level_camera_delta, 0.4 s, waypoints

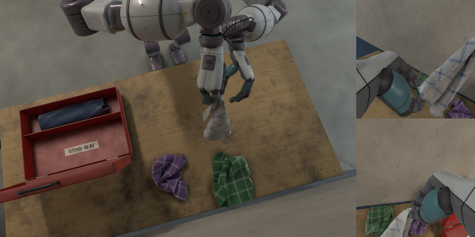R 91 761 300, 19 96 -21, -34 -14 -93, 0, tips 23 51 154, 29 66 156, 7 58 153. L 160 970 395, -48 62 -62, -79 0 61, 30, tips 22 -33 153, 30 -83 154, 6 -83 154. Base. Camera 2020, -3 96 29, 100 4 0

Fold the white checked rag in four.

R500500500t502533485i500476489m500493495 L497502496497500502501t500500500i500500500 B500500500
